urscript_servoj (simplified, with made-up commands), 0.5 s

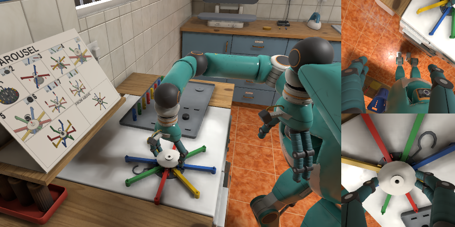R joints 115 46 -74 81 -85 95 -69, 565 -88 47, -2 -4 -100, 63 -77 2, 76, tips 0 -50 145, 12 43 147, -12 43 147. L joints 117 64 -43 124 -59 112 6, 346 136 206, 0 0 -100, 0 -100 0, 126, tips 0 75 145, 12 -74 147, -12 -74 147. Torso joints 382. Base. Camera 707 483 589, -22 -82 -54, -97 26 -1
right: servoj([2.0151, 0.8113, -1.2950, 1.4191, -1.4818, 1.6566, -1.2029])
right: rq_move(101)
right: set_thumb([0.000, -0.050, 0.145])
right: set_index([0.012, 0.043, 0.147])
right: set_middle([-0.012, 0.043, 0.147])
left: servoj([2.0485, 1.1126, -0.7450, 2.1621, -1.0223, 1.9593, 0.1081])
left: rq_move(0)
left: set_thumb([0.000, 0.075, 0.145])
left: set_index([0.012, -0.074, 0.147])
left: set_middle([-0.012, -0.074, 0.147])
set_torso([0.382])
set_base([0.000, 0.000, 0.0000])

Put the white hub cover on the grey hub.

right: servoj([2.0047, 0.7974, -1.3210, 1.4416, -1.5278, 1.6394, -1.1724])
right: rq_move(132)
right: set_thumb([0.000, -0.040, 0.145])
right: set_index([0.012, 0.035, 0.147])
right: set_middle([-0.012, 0.034, 0.146])
left: servoj([2.0479, 1.1129, -0.7448, 2.1618, -1.0227, 1.9591, 0.1072])
set_base([0.000, 0.000, 0.0001])
